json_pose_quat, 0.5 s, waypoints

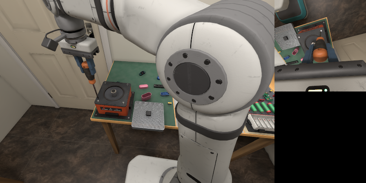R 347 398 285, 0 0 -100, 16 99 0, 31. Base. Head 8 48. Camera 2 161 579, 66 9 -74, 14 -99 0
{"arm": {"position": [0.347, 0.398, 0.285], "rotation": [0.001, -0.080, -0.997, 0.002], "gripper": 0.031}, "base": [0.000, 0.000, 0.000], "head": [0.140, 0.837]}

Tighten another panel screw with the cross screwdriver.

{"arm": {"position": [0.347, 0.363, 0.284], "rotation": [0.001, 0.445, -0.895, 0.001], "gripper": 0.022}}
